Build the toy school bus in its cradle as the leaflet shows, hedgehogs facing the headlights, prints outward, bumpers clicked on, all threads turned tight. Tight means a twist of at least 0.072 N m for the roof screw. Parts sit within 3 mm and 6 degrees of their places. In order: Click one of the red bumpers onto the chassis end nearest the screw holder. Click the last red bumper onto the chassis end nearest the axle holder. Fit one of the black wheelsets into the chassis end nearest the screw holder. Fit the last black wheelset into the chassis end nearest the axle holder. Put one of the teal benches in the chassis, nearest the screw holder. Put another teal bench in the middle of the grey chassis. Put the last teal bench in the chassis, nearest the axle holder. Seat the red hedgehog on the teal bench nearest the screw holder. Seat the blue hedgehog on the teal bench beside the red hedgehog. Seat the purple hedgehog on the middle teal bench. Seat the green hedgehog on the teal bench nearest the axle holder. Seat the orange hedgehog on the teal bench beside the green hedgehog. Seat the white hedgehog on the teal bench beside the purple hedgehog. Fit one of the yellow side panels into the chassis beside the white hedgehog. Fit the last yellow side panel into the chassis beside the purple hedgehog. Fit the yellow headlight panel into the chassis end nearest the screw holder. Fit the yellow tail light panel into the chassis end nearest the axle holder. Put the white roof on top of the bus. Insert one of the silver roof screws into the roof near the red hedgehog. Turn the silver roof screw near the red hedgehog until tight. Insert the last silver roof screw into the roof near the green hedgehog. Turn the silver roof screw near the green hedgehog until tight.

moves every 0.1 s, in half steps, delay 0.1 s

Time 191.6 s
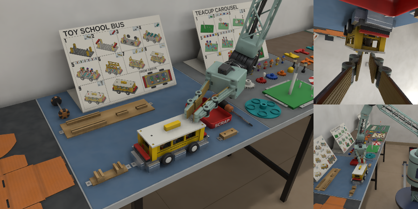C532 R531616427439515422579500438020e602490464

R500486500
R500474500504500502500
R500466500518496512500
R500466500534492525500
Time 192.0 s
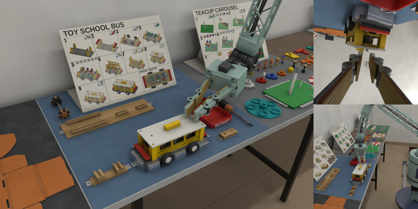C532 R531613427439515422579501438020e603488462

R499476497553486537500
R497488496566480547500
R497494496573474550500
R498498499574472549500
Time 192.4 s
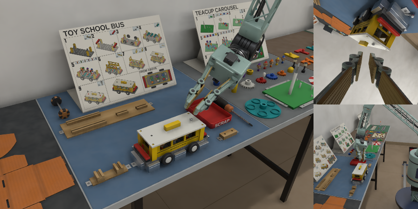C532 R530608426441527424578541453020e607476454

R499498497573468546500
R499498497571464545500
R496498498570458542500
R498500499569456541500
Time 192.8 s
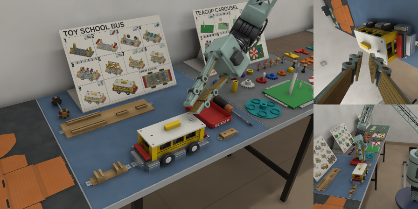C532 R530608426444545430560580503020e610465443

R497500496568452539500
R499500497566450538500
R497498496564446537500
R499500497564442534500
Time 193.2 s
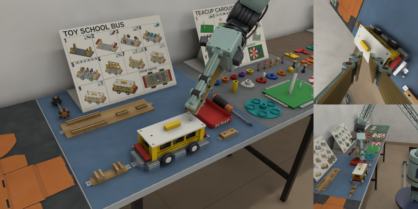C532 R530608425451561438524578558020e611455431

R497500496561440530500
R498500499559438529500
R498500499557434526500
R499500497556430523500
